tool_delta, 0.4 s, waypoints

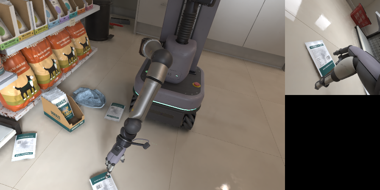R 2 748 479, 0 100 0, -60 0 -80, 61, tips 13 -11 103, 13 89 104, 5 36 63, -9 34 55. Camera 829, 9 59 80, 99 -16 0

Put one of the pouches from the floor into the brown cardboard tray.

R500500508500500500501t500500500i500500500m500500500r500500500
